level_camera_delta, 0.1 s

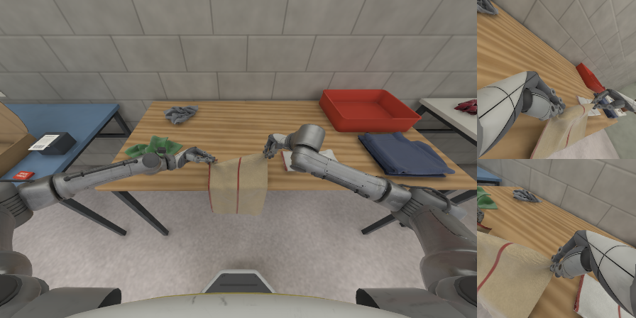R 127 514 470, -27 96 -1, -19 -5 98, 0, tips 19 52 133, 26 59 137, 5 44 132, -11 51 131. L -118 520 448, 95 23 -18, -14 -20 -97, 0, tips 18 -50 134, 27 -55 136, 6 -51 136, -11 -51 131. Base. Head 0 49. Camera 622, 0 75 66, 100 0 0

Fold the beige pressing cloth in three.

R500515528503504498501t504530483i492474488m501497498r500501500 L499512525496498503501t503474487i493518491m500509494r500500500 B500500500
